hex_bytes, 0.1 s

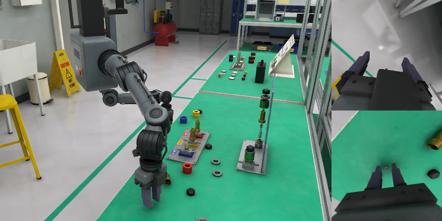R -43 642 794, 0 100 0, 70 0 71, 30. L 7 903 1883, 0 100 0, 46 0 -89, 94. Base. Camera 1468, 0 39 92, 100 0 0

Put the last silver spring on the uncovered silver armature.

803802828800800800AF1800800800800800800000800800800
